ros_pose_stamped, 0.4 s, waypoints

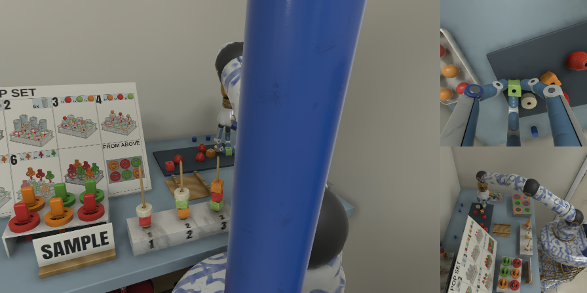R 640 -195 32, 0 -1 -100, 76 65 0, 22, tips 0 -19 147, 17 11 146, -15 8 146. Base. Camera -178 248 438, 82 -41 -40, -43 -90 5
pose: {position: {x: 0.6397, y: -0.1952, z: 0.0322}, orientation: {x: 0.416, y: 0.909, z: -0.003, w: 0.002}}
gripper: {position: 0.0215}
thumb: {thumb_x: 0.0000, thumb_y: -0.0191, thumb_z: 0.1467}
index: {index_x: 0.0170, index_y: 0.0109, index_z: 0.1465}
middle: {middle_x: -0.0148, middle_y: 0.0084, middle_z: 0.1462}
base: {forward: 0.0000, left: 0.0000, turn_left: 0.000}

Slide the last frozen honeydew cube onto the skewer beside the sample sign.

pose: {position: {x: 0.6398, y: -0.1953, z: 0.0440}, orientation: {x: 0.416, y: 0.909, z: -0.003, w: 0.002}}
gripper: {position: 0.0067}
thumb: {thumb_x: 0.0000, thumb_y: -0.0164, thumb_z: 0.1453}
index: {index_x: 0.0140, index_y: 0.0069, index_z: 0.1445}
middle: {middle_x: -0.0127, middle_y: 0.0074, middle_z: 0.1452}
